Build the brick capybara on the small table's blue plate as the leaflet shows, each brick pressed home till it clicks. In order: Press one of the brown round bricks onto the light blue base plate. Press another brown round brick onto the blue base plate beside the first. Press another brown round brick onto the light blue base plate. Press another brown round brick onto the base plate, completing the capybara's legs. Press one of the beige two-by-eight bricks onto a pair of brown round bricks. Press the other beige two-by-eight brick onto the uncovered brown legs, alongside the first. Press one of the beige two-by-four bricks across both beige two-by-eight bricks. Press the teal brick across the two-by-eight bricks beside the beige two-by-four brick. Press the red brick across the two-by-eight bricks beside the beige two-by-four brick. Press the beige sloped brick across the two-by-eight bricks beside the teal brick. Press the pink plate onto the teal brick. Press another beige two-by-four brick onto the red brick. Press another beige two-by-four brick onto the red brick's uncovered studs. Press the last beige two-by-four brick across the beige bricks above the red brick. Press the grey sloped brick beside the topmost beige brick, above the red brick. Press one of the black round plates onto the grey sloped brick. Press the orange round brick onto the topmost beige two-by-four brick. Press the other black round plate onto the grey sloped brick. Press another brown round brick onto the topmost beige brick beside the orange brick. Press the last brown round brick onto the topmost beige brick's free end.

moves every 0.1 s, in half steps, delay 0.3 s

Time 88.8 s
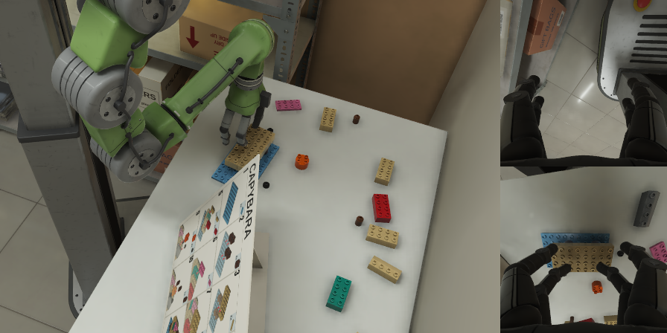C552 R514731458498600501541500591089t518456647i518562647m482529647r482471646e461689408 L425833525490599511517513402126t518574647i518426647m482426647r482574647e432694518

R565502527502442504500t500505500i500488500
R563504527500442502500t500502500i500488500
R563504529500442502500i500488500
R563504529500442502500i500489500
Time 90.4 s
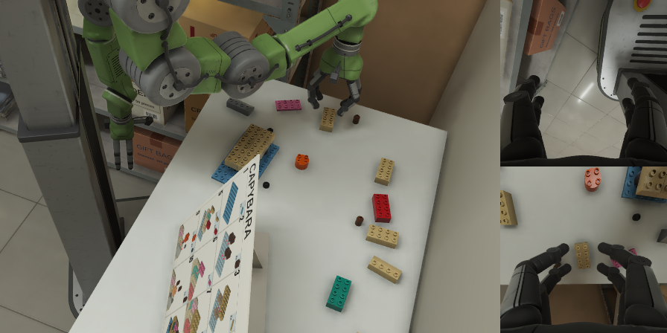C552 R566733481495599487405499530042t518471646i518529647m482529646r482471647e507672444 L425833526490599511517512402126t518574647i518426647m482426647r482574647e432694518

hold
hold
hold
R498498496
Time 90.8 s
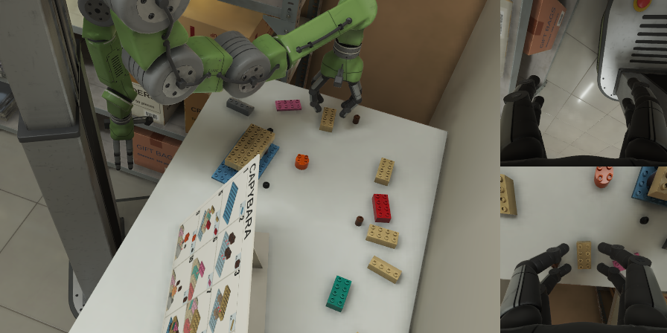C552 R567735482496599486403500524042t518471646i518529647m482530646r482471647e507673444 L425833526490599511517513402126t518574647i518426647m482426647r482574647e432694518

hold
hold
hold
R496512500
R496526500
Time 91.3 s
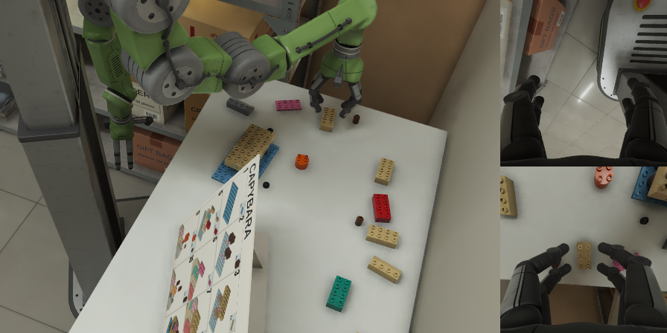C552 R567734482496599486403500524042t518471646i518529647m482530646r482471647e507673444 L425833526490599511517512402126t518574647i518426647m482426647r482574647e432694518

R498536498
R498542498
R498536498
R498526500
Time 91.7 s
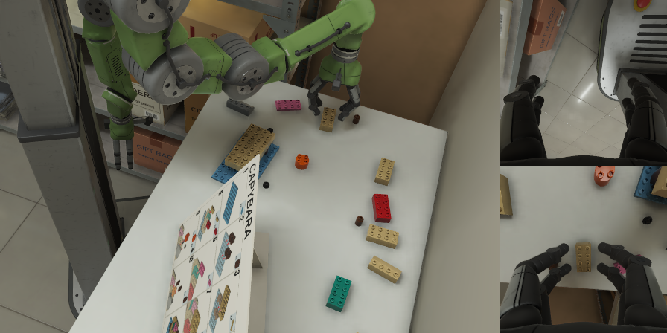C552 R566738482496599486403500524042t518471646i518529647m482530646r482471647e507674444 L425833526490599511517512402126t518574647i518426647m482426647r482574647e432694518

R498514498
hold
hold
Rm500492500r500509500
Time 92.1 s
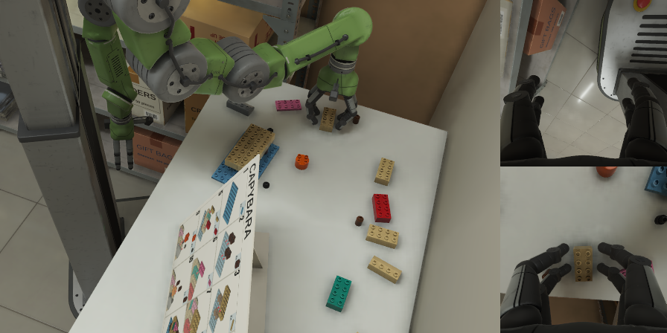C552 R566746482496599486403500524042t518471646i518529647m482530646r482471647e507676444 L425833526490599511517512402126t518574647i518426647m482426647r482574647e432694518

Rm500488499r500513498
Rm500484496r500516496
Rm500485495r500515495
Rm500485494r500515494
R498500500m500485494r500515494
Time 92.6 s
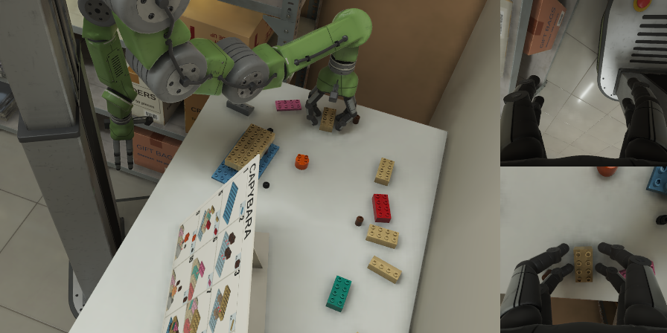C552 R566746482496599486403500524042t518471646i518529647m482524646r482477646e507676444 L425833526490599511517512402126t518574647i518426647m482426647r482574647e432694518

Rm500485494r500515494
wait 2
R498484498
R496464496500496500500
R483446488500482500500
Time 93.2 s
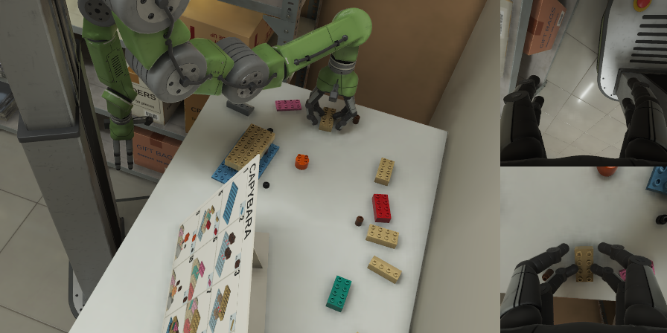C552 R566746482497599487403500524042t518471646i518529647m482518645r482483645e507676444 L425833526490599511517513402126t518574647i518426647m482426647r482574647e432694518

R463440474500466500500
R442450459500452500500
R429466450500444500500
R423478445498442500500
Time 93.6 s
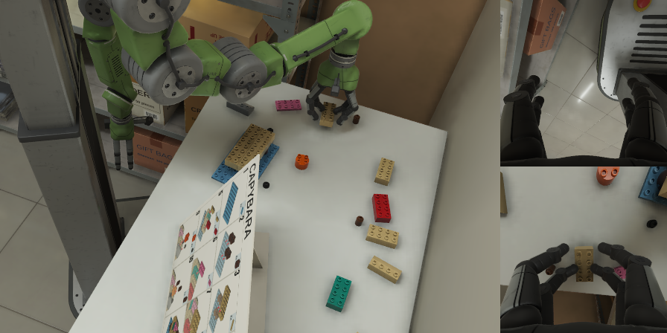C552 R565739481497599487402500518042t518471646i518529647m482518645r482483645e505675442 L425833526490599511517512402126t518574647i518426647m482426647r482574647e432694518

R421482445498442502500
R423486445498440502500
R423488445498440502500
R422490443498442502500
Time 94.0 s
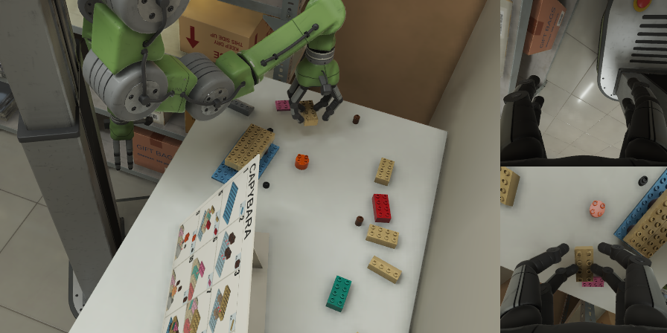C552 R551730471504599487402501479042t518471646i518529647m482518645r482483645e489677431 L425833526490599511517512402126t518574647i518426647m482426647r482574647e432694518

R422492443500442502500
R427500448500444502500
R437508453498450500500e432498440
R457518469498462500500e454512459
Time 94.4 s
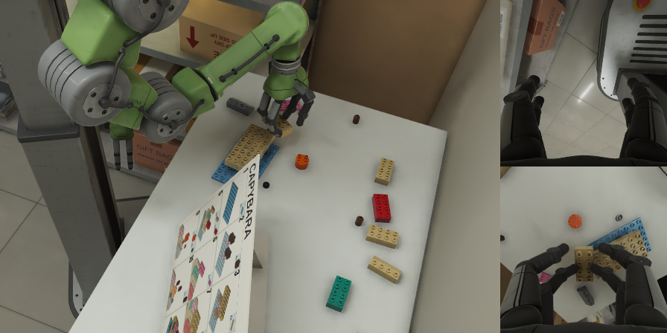C552 R534727459509599489420501439042t518471646i518529647m482518645r482483645e471676417 L425833525490599511517512402126t518574647i518426647m482426647r482574647e432694518

R478524483500474502500e476516479
R494516495500488502500
R500506500
R500502500
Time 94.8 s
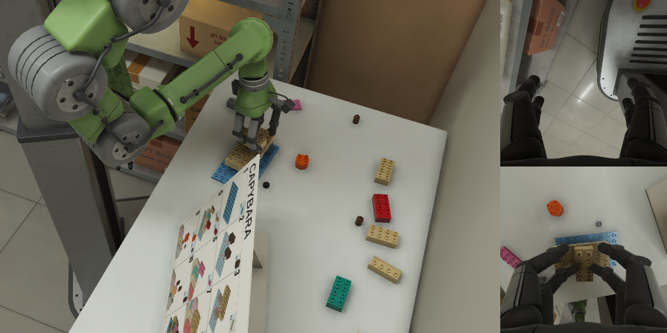C552 R521729450513599493448501415042t518471646i518529647m482518645r482483645e456675404 L425833525490599511517513402126t518574647i518426647m482426647r482574647e432694518

hold
hold
hold
hold
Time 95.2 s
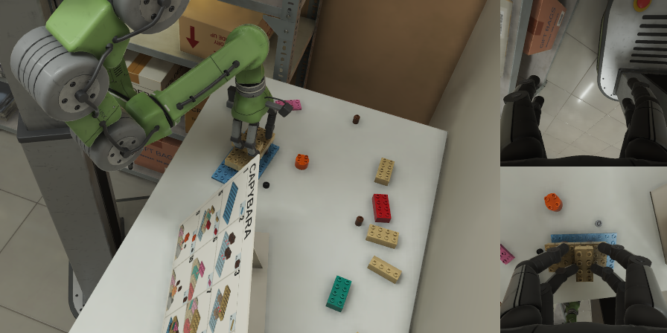C552 R520731449512599494453500412042t518471646i518529647m482518645r482483645e455677403 L425833525490599511517513402126t518574647i518426647m482426647r482574647e431694519

R502500500
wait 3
R502506500500498500500
R502512500502498502500
R502512500e500514504
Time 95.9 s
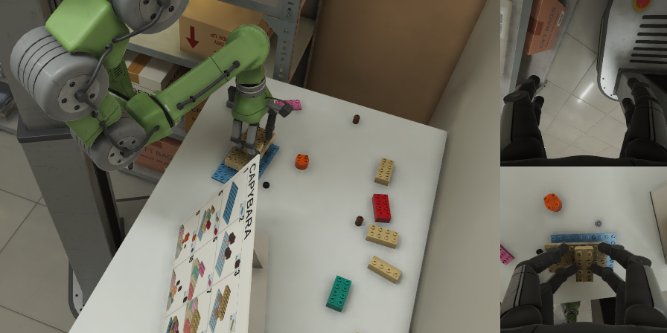C552 R520731449512599494453500412042t518471646i518529647m482518645r482483645e455677403 L425833525490599511517513402126t518574647i518426647m482426647r482574647e431694519

R502508500e502516502 Le506500499
R502508500
R500510498
R500514496
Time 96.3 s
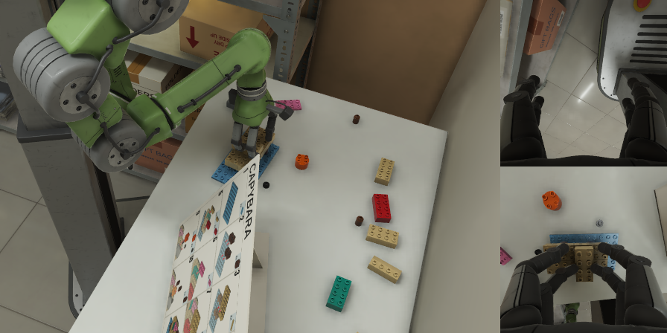C552 R520733449511599494453500412042t518471646i518529647m482518645r482483645e455678403 L425833525490599511517513402126t518574647i518426647m482426647r482574647e431694519

R499520494
R499526494
R499530492
R499526492
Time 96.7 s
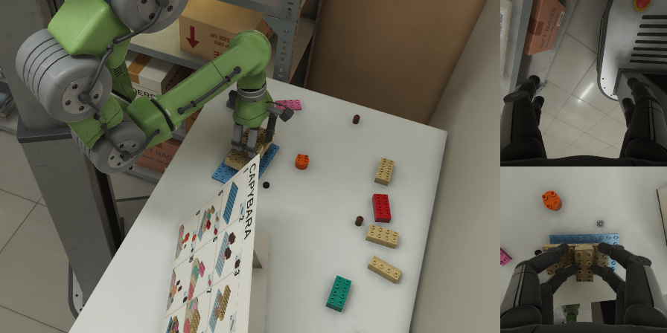C552 R521734449512599495453501412042t518471646i518529647m482518644r482483644e455679403 L425832525490599511517512402126t518574647i518426647m482426647r482574647e432694518

hold
hold
R498510496m500492498r500508498
R500500500m500500501r500501500
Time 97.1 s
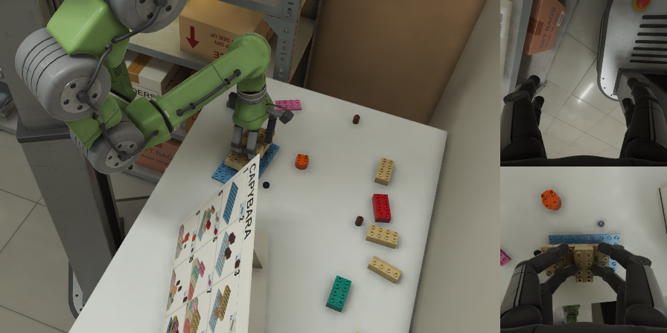C552 R521735449511599496453502412042t518471646i518529647m482518643r482482643e454679403 L425833525490599511517512402126t518574647i518426647m482426647r482574647e432694518

R500496500t500499500i500501500m500501500r500499500
R500496500t500498500i500502500m500502500r500498500
R500494500t500497500i500503500m500503500r500497500
R500492500m500509501r500490501
R500486500t500499500i500501500m500510502r500490502
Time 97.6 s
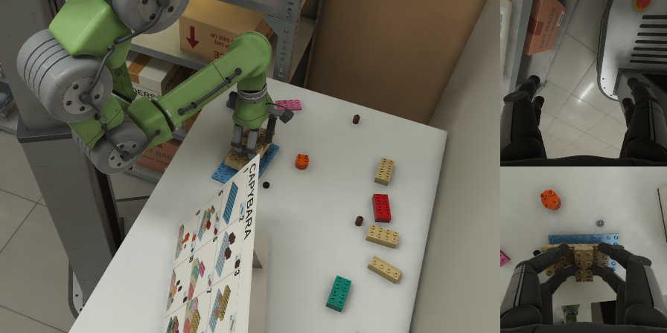C552 R520735449511599495453500412042t518471646i518529647m482518644r482482644e455679403 L425833525490599511517513402126t518574647i518426647m482426647r482574647e432694518

R500476500m500509502r500491502
R502462500m500506502r500494502
R502454500
R500466498502500500500m500502501
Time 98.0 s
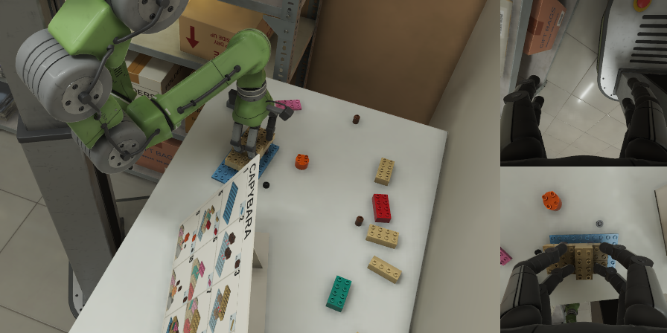C552 R520733449512599494453501412047t518468646i518532646m482525644r482475645e455679403 L425833525490599511517513402126t518574647i518426647m482426647r482574647e432694518

R500484498
R502494500502500500500
hold
hold
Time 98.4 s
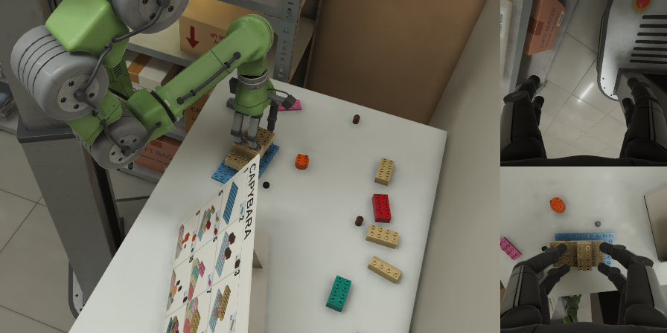C552 R521724449512599495453501411047t518468646i518532646m482531646r482469647e455676404 L425832525490599511517513402126t518574647i518426647m482426647r482574647e432694518

hold
R500502498 L500496500e500498500
Re500502500 L500490500e500490500
R500502500e500494500 L500480500e500480500
Re498484498 L500472500e500472500
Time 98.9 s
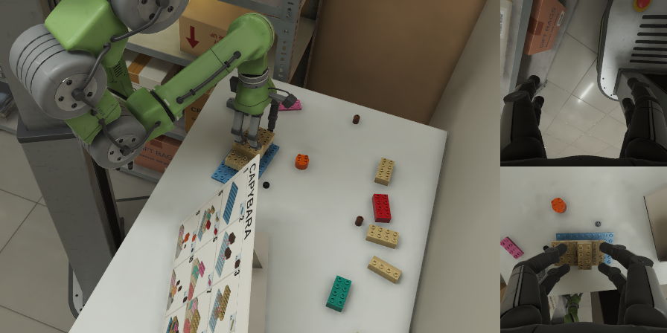C552 R521724449512599496453502412047t518468646i518532646m482531647r482469647e455676404 L425833525490599511517513402126t518574647i518426647m482426647r482574647e432694518

Re496478498 L502468500e502468500
R500500500e496478498 L502468500e502470498
Re498480498 L500474500e502474498
R500498500e498486498 L500482498e502482498
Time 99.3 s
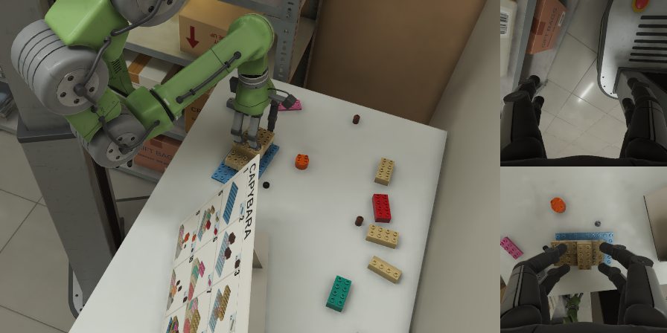C552 R521724449512599496453502412047t518468646i518532646m482531647r482469647e455675404 L425829526490599511517513402126t518574647i518426647m482426647r482574647e432690519

Re498494500 L502490498e500490500
hold
hold
hold
